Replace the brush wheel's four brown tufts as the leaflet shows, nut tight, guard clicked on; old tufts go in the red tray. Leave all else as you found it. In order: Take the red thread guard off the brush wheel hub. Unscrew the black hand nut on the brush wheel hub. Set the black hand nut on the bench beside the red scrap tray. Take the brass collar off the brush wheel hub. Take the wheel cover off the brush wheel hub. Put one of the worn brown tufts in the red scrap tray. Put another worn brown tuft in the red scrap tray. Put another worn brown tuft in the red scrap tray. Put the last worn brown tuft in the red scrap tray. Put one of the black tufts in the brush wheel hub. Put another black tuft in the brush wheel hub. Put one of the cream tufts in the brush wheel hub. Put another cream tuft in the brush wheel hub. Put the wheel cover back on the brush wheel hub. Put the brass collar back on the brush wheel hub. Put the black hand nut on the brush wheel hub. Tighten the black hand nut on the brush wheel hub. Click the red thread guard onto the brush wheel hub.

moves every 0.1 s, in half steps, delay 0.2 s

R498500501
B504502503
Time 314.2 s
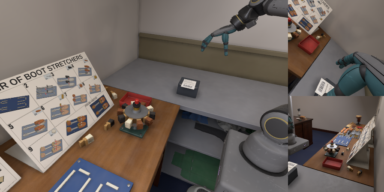C532 R582541420500600500415500552080t513490603i518589604m503590605e621507333

B515508510
B528516519
B540524527
B546528532
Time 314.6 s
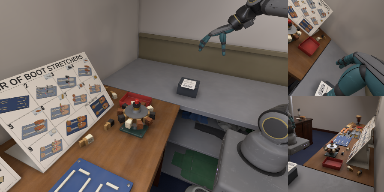C532 R573541419500600500413500550080t513490603i518589604m503590605e614507334

B548529533
B544526530
B535521525
B523513516
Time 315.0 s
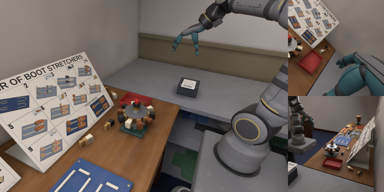C532 R541542413500600500409500541080t513490603i518589604m503590605e591507332

B509505507
hold
hold
hold
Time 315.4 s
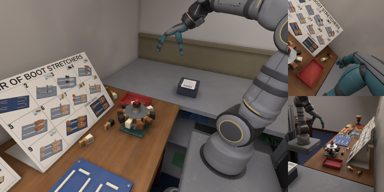C532 R533542411500600500408500539080t513490603i518589604m503590605e584507331

hold
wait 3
Ri499500500m500493500
Ri497500500m500474495
Ri496500500m501455478
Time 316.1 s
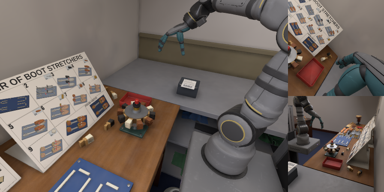C532 R533541411500600500408500539080t513490603i518589604m503589605e584507331

Ri496500500m502457461
Rm501474464
Rm500492482
Rm500498494
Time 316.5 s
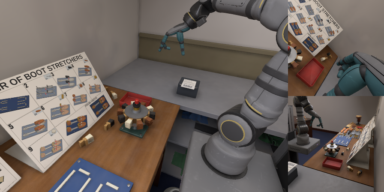C532 R533541411500600500408500539062t513490603i514588604m504540576e584507331

Rm500500497
R495502498500496500500t500503501i500497501
R482514486500484500500t500508501i500492498
R465530470500470500500t500511497i500488493
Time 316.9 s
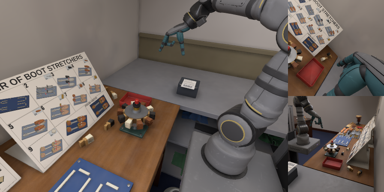C532 R533542411500600500408500538059t513490603i513587605m505537563e584507331

R447546452501452502500t500512492i500488488
R434558439501438502500t500511487i500490488
R427564431500430504500t500510489i500490493
R424568430499428503500t500511493i501490497
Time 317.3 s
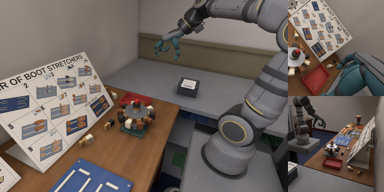C532 R525549403499600501401499512036t513505597i513571594m505537563e584507332

R424568428499428503500t501510497i501494499
R424566430499430503500t501506499i501495500
R431560436497434503500
R439552446497442503500t500501500i500498500
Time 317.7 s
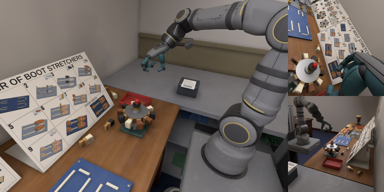C532 R511561389498600499406498466020t514516591i514561591m505537563e579506338

R452540458499456503500
R465530470499468503500t500501500
R483516483t500503499i501495499m500500498
Rt500502500i500499500m500500499
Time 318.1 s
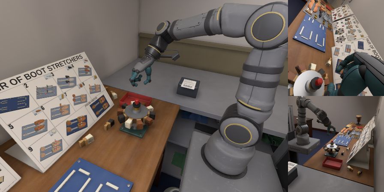C532 R501570381497600498421496439018t514518591i514560591m505537563e572507343

Ri500501500
R501500502500500500500
hold
R499504503
R496526501
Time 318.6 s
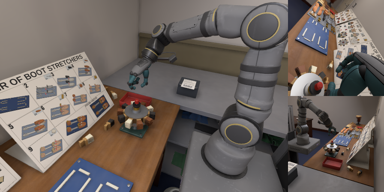C532 R500571380496600497423495437016t514520591i514559591m505537562e571507343

R494550502
R493572503
R495576504
R497566503
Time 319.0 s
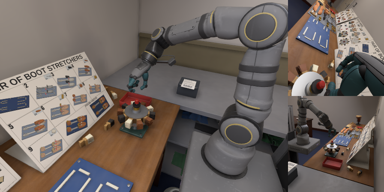C532 R500577380496600497423495437016t514520591i514559591m505537562e568507345

R501550502t500503500i500497500
R500530500t501505500i501495500
R500512500502500499500
R500504500i500495500
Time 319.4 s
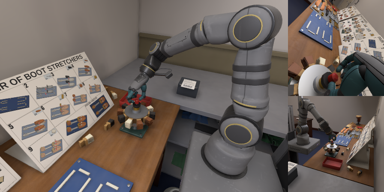C532 R499588380497600497423495437014t514521591i514558591m505537562e565508348

Ri500495500
Rt500501500i500495500
Rt500499500i501495500
Rt499497500i500497500
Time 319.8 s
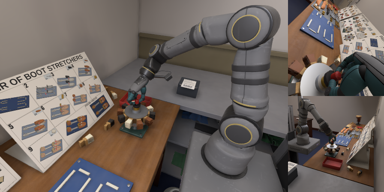C532 R499589380497600498423496437007t515525591i515552592m505537561e565508348

Rt500505497i501495497m500500501
Rt501511495i502490494m500500499
Rt502515493i503487491m500500498
Rm500500498
Rt502514494i503487493m500500498
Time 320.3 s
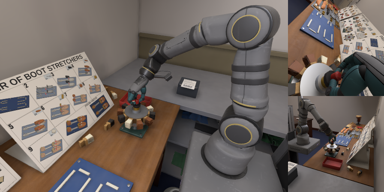C532 R499589380497600498423496437004t514526589i515549591m505537560e565508348

Rm500500498
Rm500500498
Rm500500498
R500498500
R500494500i503486492m500500498
R500492500
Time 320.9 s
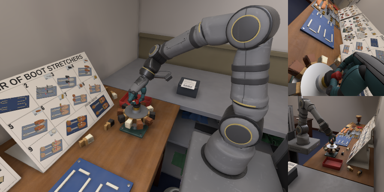C532 R499589380497600498423496437003t514527590i515549591m505537556e565508348

R500490500t501509496i502490495m500500498
R500488500t501510495i502489494m500501498
R501486502t502512494i503487492
R501486502t502514492i503486490
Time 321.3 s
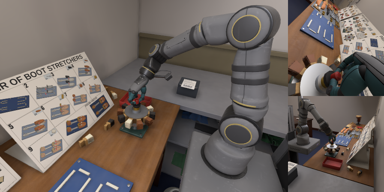C532 R499588380497600498423496437004t514527590i515549592m505538553e565508347

R501492502t502511494i503488492
Rt501507497i501492496
Rt501505498i501494497
hold
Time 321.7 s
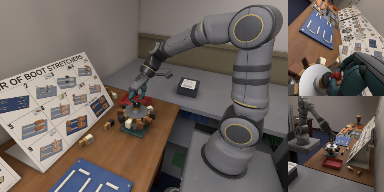C532 R499586380497600498423496437004t514526590i515549591m505538553e566508347

hold
R498482501
R493462498500506500500t501505498i501495497
R471450492500526500500t501504498
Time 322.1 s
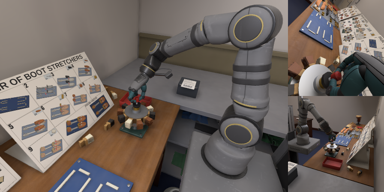C532 R499586380497600498423496437005t514526590i515549592m505538553e566508347

R447454484500548500500i501495498
R431476475500572500500t500504499
R428500468498584501500
R441522458498590501500t500505498i501494497
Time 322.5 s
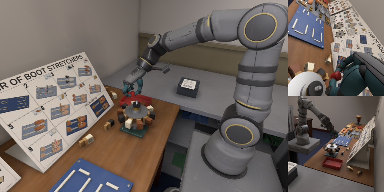C532 R491578378497600499409497459005t515526590i515550592m505538553e570507342

R459534454500590500500t500507497i501493496
R478538453500580500500t501508497
R492538456501568502500t501508496i502492495
R500536460501560502500t501509496e502500467
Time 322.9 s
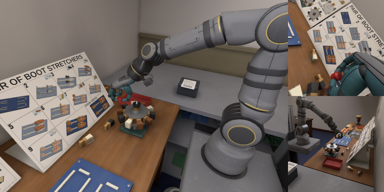C532 R483583369498600500401498514005t514526590i515549591m505538553e575506337

R508538459499558503500e496502455
R517544455498560501500
R525550448498560501500
R536558443500564500500
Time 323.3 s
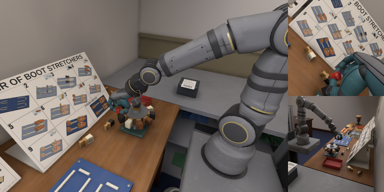C532 R484591362497600501413497549005t514526590i516549591m505538553e575506330

R547568439500568500500
R556578438500568500500
R558584439500562500500
R550584451498548501500
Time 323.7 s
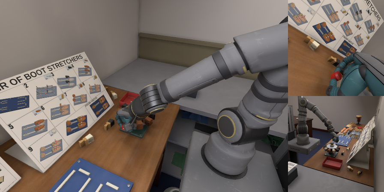C532 R492602351497600503441496580005t514526590i516549591m505538553e572510315

R538582466498532501500
R521566481498516501500
R508550493t501507498i500493497
R502528499t500503499i500497499
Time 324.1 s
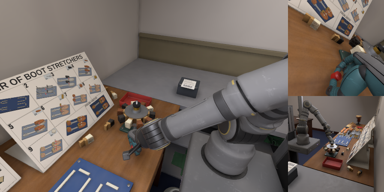C532 R500617344497600504462496592005t514526590i516549591m505538553e567517301

R499514503t500499500i501500500
R499504503499500498500i501501500
R498500501t500498500i500502500
R498490501t500497500i500502500
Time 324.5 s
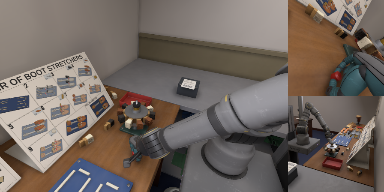C532 R500621343497600503462496593006t514525590i516550591m505538553e565519299

R498476501t499495500i499505500
R498444501t500494500i499507500m500499504
R499414503t500497501m500498506
R501400502t500500501i499503500m500498506
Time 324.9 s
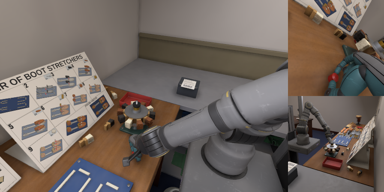C532 R500617343498600503462496592013t514520590i516555591m505538553e568517301

R501402502i499501500m500500506
R501430502500500500500
R501464502
hold
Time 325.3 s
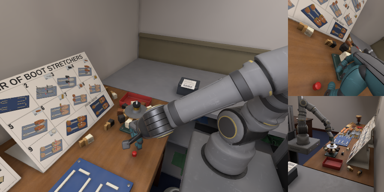C532 R500600343498600503462497592014t514520591i514558591m505537561e579511311

Rm500500501
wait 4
R500500504
hold
hold
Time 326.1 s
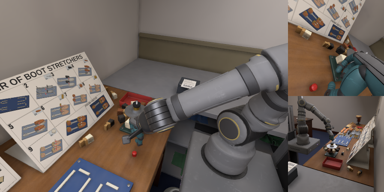C532 R500599343498600503462496592014t514520591i514558591m505537562e580511311

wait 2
Rt500499502i500502504m500500502
Rt501492509i500511511m499502515
Rt501481513i501522513m499518534
Rt499474510i503526508m500538538
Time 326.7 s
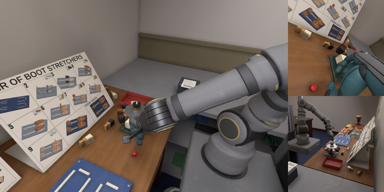C532 R500599343498600503462496592018t514518594i514562597m505536567e580511311

Rt499478504m501546527
Rt498487500i505508499m501537510
Rt499494499m501521501
hold
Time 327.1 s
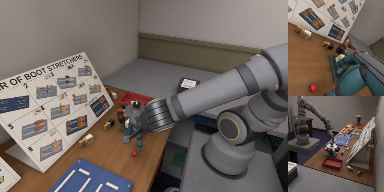C532 R500599343498600503462496592080t513492604i518588605m505581606e580511311

hold
R499474509500510500500t500505501i500499500m500499499
R500448522500524500500t500511501i500494500m500493500
R499434543497552499500t500515501i500490500m500488500
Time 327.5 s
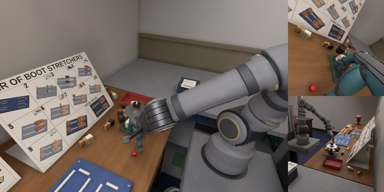C532 R500597344498600503464496593080t513491604i520586605m505589605e580511311

R498438563497576499500t500513500m500488500
R497452576497592499500t500511500i500491499m500488500
R498464580497596499500t500505500i500491500m500488500
R499474582498600501500t500505500i500495500m500495500
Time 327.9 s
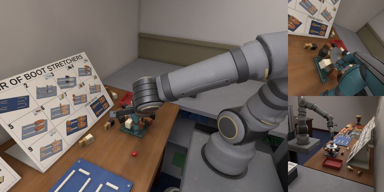C532 R500586354499600502505498600056t513507605i520575605m505575605e573510313

R500480584498602501500i500496500m500495500
R498490586498604501500t500506500i500499500m500499500
R500498585498602501500t500501500i500499500m500498500
R499508577498590501500t500505500i500497500m500497500
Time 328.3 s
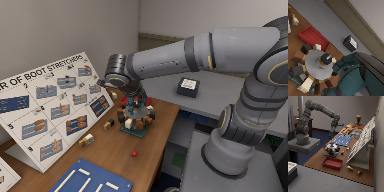C532 R500582368500600501565499576044t513512605i520568605m505568605e553516312

R501518564498572501500t500498500i500499500m500499500
R502528540498544501500
R501532521t500501500i500498500m500498500e475516518
R502524506t500505500i500495500m500495500
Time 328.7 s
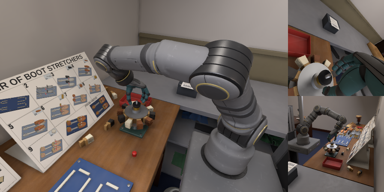C532 R500585380500600500593500537041t513513605i520567605m505567605e535526317

R501514502t500505500m500495500
Rt500505500i500495500m500495500
Rt500504500i500495500m500495500
Rt500504500i500495500m500495500
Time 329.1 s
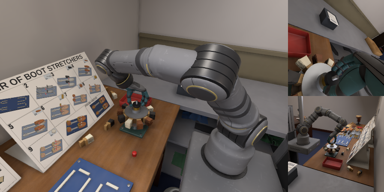C532 R500588380500600500593500536032t513517605i520562605m505561605e534526318

R501498502500502500500t500499500i500495500m500497500
Rt500504499i500498499m500498499
Rt501512497i500495499m500495498
Rt501520495i499492498m500491497
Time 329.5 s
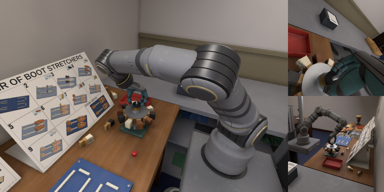C532 R500588380500600500594500535029t513517605i520558606m505559606e534526318

R501500502500494500500t501515496i499494498m500493497
R501498502500458500500i499493498m500492497
R501498502500416500500e568454476
R501498502500384500500
R501496502500374500500
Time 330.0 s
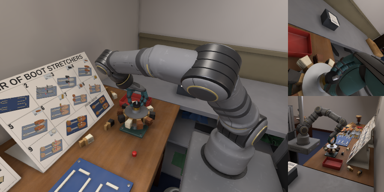C532 R500588380500600500587500549026t514520604i520558605m505558605e539523316

R501496504500376500500t500516496e627430531
R501498502500380500500t500519495i499492498m500491497e620444540
R501500502500380500500t500521494i499491498e603468517
R501500502500378500500
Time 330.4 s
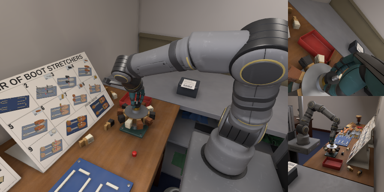C532 R500588380500600500527500596026t514519604i520557605m505558605e561511319

R501498502500382500500t500521494m499491497
R501498502501390502500
R500498504501398502500
R500498504501406502500
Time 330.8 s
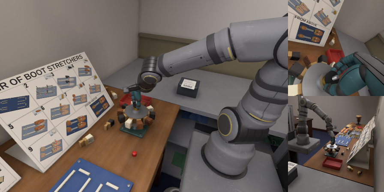C532 R500588380501600499461501592025t514520604i520558605m505558605e573508320

R500498504500412500500
R500498504500414500500
R500498504498408501500
R500498504498402501500
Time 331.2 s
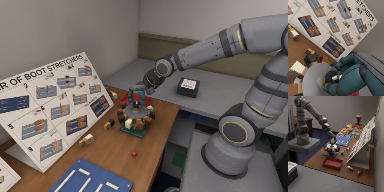C532 R500589380501600500411501545025t514520604i520558605m505558605e582506333

R500496504499392503500
R497496503499382503500
R497496503497374503500
R497496503496372501500
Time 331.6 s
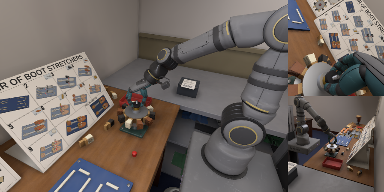C532 R500589380502600501401502483025t514521604i520558605m505558605e574506341

R497496503498372501500
R497496503498372501500t499519494i499489497m500489496
R497496503498372501500
R497498503498374501500t499517495i499491498m500490497
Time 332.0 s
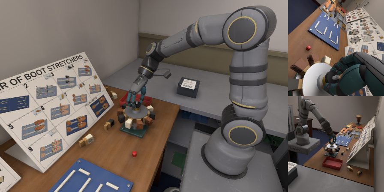C532 R500588380501600501445501417025t514521604i520558605m505558605e557511350

R497496503498402501500t499508498i499496499m500496499
R498496501498444501500t501500500i500501500m500501500
R498496501498478501500t500499500i500501500m500501500
Rt500499500i500502500m500502500
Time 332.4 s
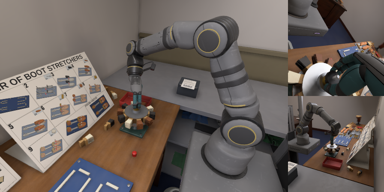C532 R500588380500600501513501401026t514520604i520558605m505559605e547517355

Rt500499500i500502500m500502500
Rt500497500i500504500m500504500
Rt499493500i500506500m500506500
hold
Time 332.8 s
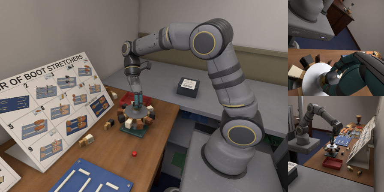C532 R500588380500600500518500402031t514517604i521561605m505561605e546517355

Rt499497500
Rm501501500
Ri499501500
R500498500
hold
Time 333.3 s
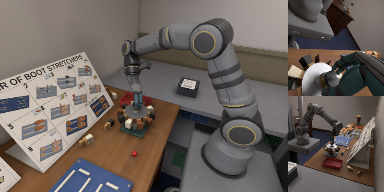C532 R500588380500600500518500402042t513512604i520567605m506566605e546517355

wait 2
R501500502500546500500
R501500502500590500500
R501498502500622500500
R500498500500626500500
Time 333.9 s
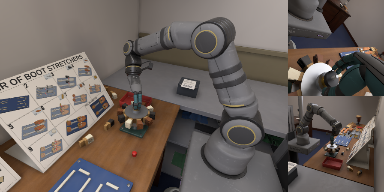C532 R500588380500600500493500400042t513512604i520567605m506566605e550515354

R500498500500628500500
R500498500500628500500
R500498500500628500500
R501500502500626500500
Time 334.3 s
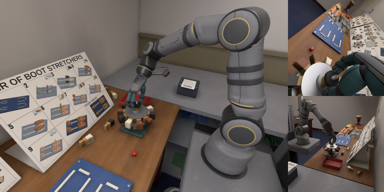C532 R500588380501600500422501437042t513512604i520567605m506566605e565508346

R501500502500622500500
R501500502500618500500e560498445
R498498501501610502500
R497498503501600504500e502504431
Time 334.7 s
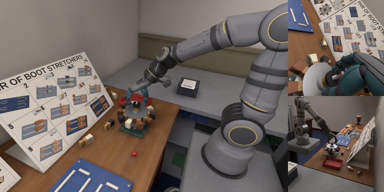C532 R500588380502600499401502511042t513512604i520567605m506566605e580506337

R496498501501592502500
R498500501500594500500
R497500499500600500500
R498500501500610500500e428528416
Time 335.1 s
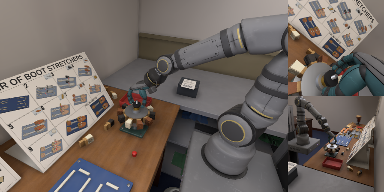C532 R500588380501600499425501566042t513512604i520567605m506566605e579507324

R498500501500618500500
R499502503500626500500e393550432
R498504501500628500500
R500506500500628500500
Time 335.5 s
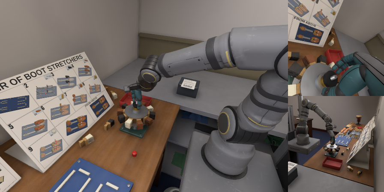C532 R500587380500600500489500599042t513512604i520567605m506566605e564514309

R500504500500628500500
R501502502500628500500
R501502502498628501500
R501502502498604501500t499505500i500495500m500495500
